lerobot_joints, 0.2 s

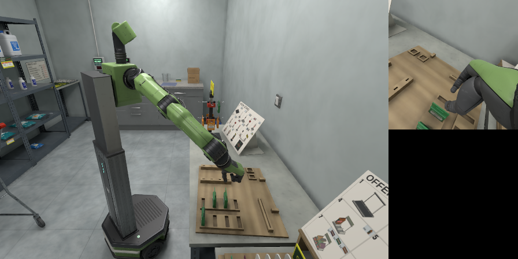R joints -53 79 23 57 114, 153 -775 1020, 8 22 -97, 83 -56 -5, 11, tips 15 28 125, 15 65 126, 6 43 75, -10 40 66. Torso joints 831. Base. Camera -430 -1184 1579, 61 68 -42, 75 -66 1
{"j1.pos": -53.3, "j2.pos": 78.8, "j3.pos": 23.1, "j4.pos": 57.3, "j5.pos": 114.3, "grip.pos": 12, "thumb_x.pos": 15.3, "thumb_y.pos": 28.1, "thumb_z.pos": 124.6, "index_x.pos": 15.2, "index_y.pos": 65.2, "index_z.pos": 125.6, "middle_x.pos": 6.3, "middle_y.pos": 43.5, "middle_z.pos": 74.7, "ring_x.pos": -10.0, "ring_y.pos": 40.1, "ring_z.pos": 66.5, "t1.pos": 831.0, "forward.pos": 0.0, "left.pos": 0.0, "turn_left.pos": 0.0}

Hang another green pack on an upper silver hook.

{"j1.pos": -53.2, "j2.pos": 76.4, "j3.pos": 24.1, "j4.pos": 51.2, "j5.pos": 116.3, "grip.pos": 12, "thumb_x.pos": 15.3, "thumb_y.pos": 28.4, "thumb_z.pos": 124.9, "index_x.pos": 15.6, "index_y.pos": 65.2, "index_z.pos": 125.5, "middle_x.pos": 6.2, "middle_y.pos": 43.5, "middle_z.pos": 74.8, "ring_x.pos": -9.8, "ring_y.pos": 40.1, "ring_z.pos": 66.1, "t1.pos": 834.9, "forward.pos": -0.1, "left.pos": 0.0, "turn_left.pos": 0.0}
